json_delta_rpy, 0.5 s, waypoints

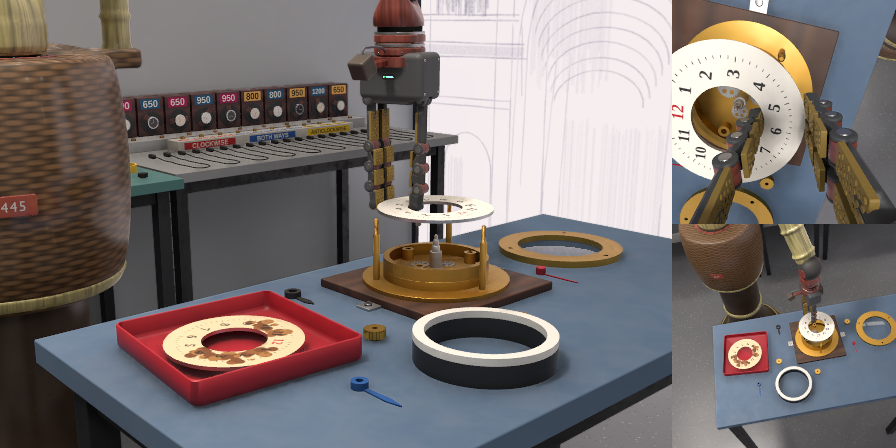R 409 458 120, -1 0 -100, -87 -49 0, 38. Camera 1341 -67 334, -88 41 -23, 43 91 -1

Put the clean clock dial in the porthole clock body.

{"arm": {"position": {"x": -0.2, "y": 1.0, "z": -8.2}, "rotation": {"roll": 0.1, "pitch": -0.1, "yaw": 0.0}, "grip": 0.22}}
